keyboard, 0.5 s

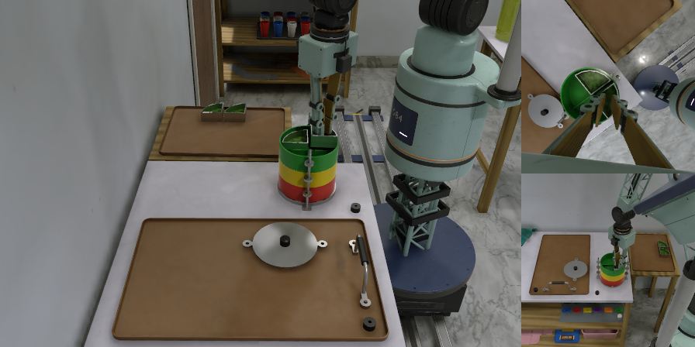R 156 693 1155, 0 100 0, 75 0 66, 21. Base. Camera 867, 0 59 81, 100 0 0

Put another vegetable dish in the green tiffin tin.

> a1 f19 s2 x1
